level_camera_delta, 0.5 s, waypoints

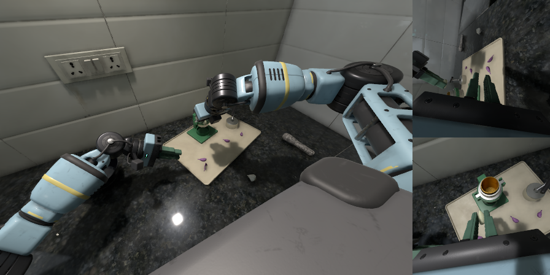R -8 355 456, -27 83 48, 88 1 47, 14. L -108 418 329, 86 46 21, -43 89 -17, 13. Base. Head -27 45. Camera 517, 0 71 71, 100 0 0

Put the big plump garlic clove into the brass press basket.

R496497559505501502498 L500501500500500500500 B500500500
